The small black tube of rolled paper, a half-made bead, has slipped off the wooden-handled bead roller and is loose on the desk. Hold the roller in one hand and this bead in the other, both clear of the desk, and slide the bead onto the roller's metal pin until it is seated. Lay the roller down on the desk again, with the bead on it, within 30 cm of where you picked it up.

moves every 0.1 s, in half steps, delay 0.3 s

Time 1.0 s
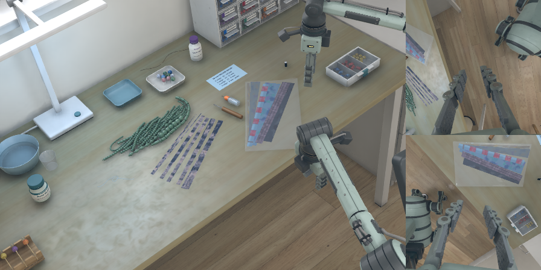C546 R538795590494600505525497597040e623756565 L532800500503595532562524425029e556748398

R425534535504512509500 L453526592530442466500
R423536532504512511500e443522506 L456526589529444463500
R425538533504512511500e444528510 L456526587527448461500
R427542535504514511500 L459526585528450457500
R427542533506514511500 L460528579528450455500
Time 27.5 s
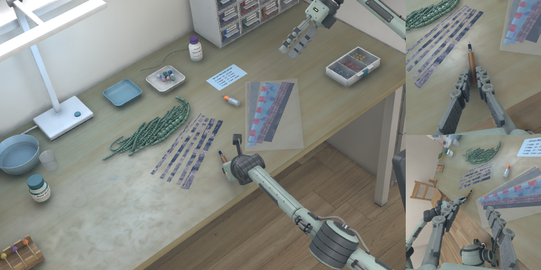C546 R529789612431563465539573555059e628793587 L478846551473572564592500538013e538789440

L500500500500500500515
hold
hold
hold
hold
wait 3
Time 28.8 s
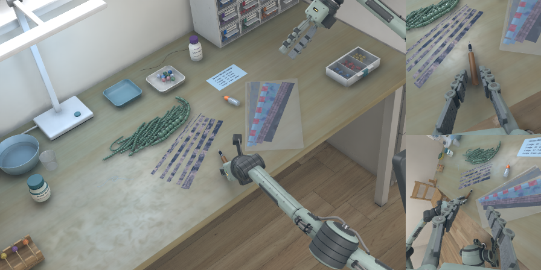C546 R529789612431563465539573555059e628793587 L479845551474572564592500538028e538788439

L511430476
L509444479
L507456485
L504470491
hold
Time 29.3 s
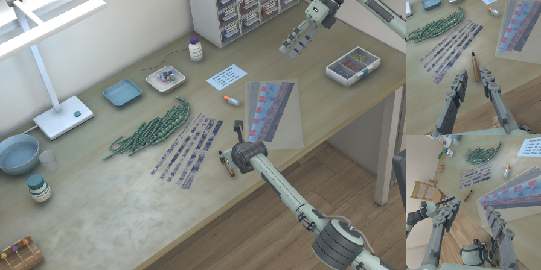C546 R529789612431563465539573555059e628793587 L481826545473572564592500539028e539778432

L500498500
hold
hold
hold
hold
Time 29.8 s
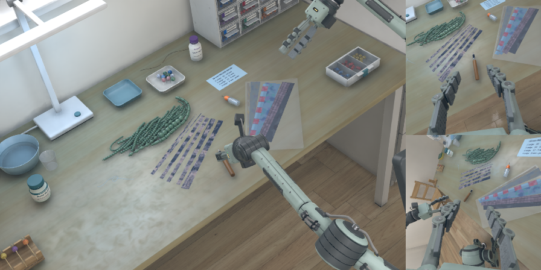C546 R529789612431563465539573555059e628793587 L482820543473572564592500538060e540774429

hold
hold
hold
hold
hold
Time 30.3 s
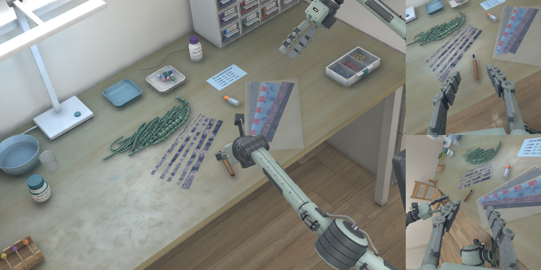C546 R529789612431563465539573555059e628793587 L482820543473572564592500538060e540774430

hold
hold
hold
hold
hold
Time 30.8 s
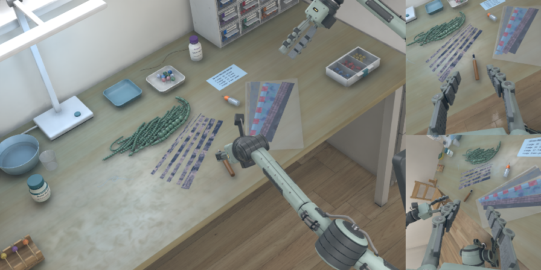C546 R529789612431563465539573555059e628793587 L482820543473572564592500538060e540774429

done
